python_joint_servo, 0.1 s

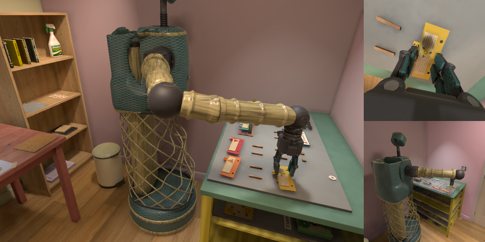R joints 88 71 81 98 -92 -79 -64, 707 -522 65, 0 0 -100, 100 2 0, 44. Torso joints 712. Base. Camera 470 -1342 632, -20 88 -43, 97 23 0
arm.servo_j([1.539, 1.247, 1.411, 1.714, -1.610, -1.380, -1.118])
arm.gripper.move(0.044)
torso.move(0.712)
base.move(0.000, 0.000, 0.000)

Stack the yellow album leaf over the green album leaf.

arm.servo_j([1.537, 1.246, 1.409, 1.713, -1.611, -1.376, -1.118])
arm.gripper.move(0.039)
